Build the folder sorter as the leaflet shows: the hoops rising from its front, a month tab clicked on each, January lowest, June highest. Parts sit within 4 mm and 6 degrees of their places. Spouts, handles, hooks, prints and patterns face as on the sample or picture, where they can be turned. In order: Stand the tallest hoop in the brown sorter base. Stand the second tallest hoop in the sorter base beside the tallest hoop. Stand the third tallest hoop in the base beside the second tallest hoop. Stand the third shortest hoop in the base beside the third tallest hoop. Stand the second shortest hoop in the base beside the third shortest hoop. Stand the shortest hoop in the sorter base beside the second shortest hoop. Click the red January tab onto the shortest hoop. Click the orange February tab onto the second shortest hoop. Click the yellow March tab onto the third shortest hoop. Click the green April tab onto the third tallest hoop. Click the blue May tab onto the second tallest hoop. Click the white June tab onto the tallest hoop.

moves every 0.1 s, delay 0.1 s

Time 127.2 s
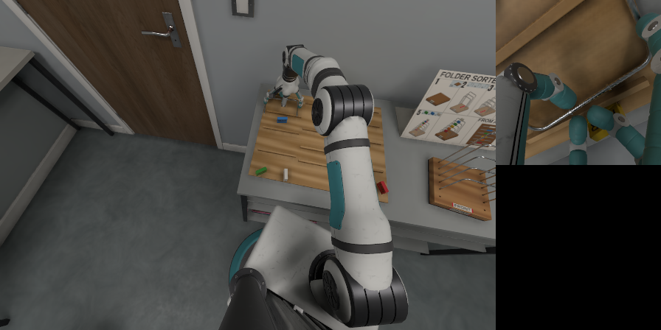C565 R547682419502599514516486598017t500483633i582474646m510513633r490513633l424476646e554582316

Rl513503502
Rl512502501
Rl504501499
Rl497499499
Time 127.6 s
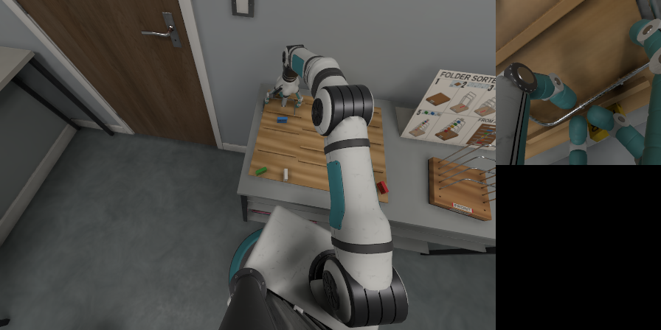C565 R547682419502599513516486598017t500483633i577475647m510513633r490513633l436478648e554582316

Rl494499499
hold
hold
hold
